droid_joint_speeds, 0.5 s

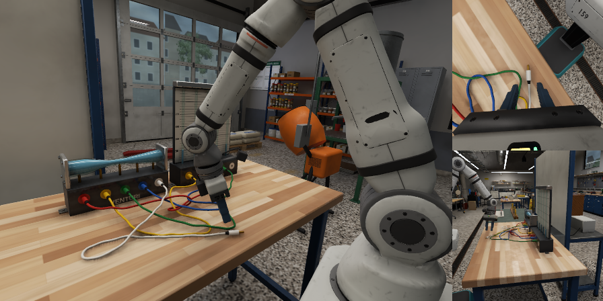R joints -7 21 127 -18 48 151, 420 -7 919, -20 -26 -94, -77 64 -1, 38. Torso joints 490. Camera 93 450 1237, 57 -78 -25, -80 -60 6

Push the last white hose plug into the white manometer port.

[0.02, 0.02, 0.03, 0.00, -0.04, 0.02, 0.65, 0.000]
